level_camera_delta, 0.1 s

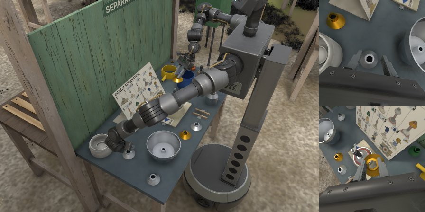R 128 940 1305, -49 82 -31, -53 0 85, 31. L -180 1111 842, 20 82 54, 94 0 -34, 56. Base. Camera 1194, 0 69 73, 100 0 0

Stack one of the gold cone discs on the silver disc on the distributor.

R477485453500505500470 L499506499500500500500 B500500500
